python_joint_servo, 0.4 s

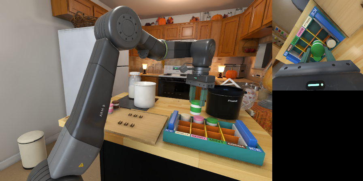R joints -4 32 54 0 94 18, 610 -28 166, 0 1 -100, 24 97 1, 46. Torso joints 357. Base. Camera 66 -331 337, 56 80 -22, 82 -57 2
arm.servo_j([-0.064, 0.554, 0.949, 0.008, 1.639, 0.307])
arm.gripper.move(0.046)
torso.move(0.357)
base.move(0.000, 0.000, 0.000)

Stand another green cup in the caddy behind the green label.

arm.servo_j([0.045, 0.678, 0.796, 0.005, 1.665, 0.198])
arm.gripper.move(0.043)
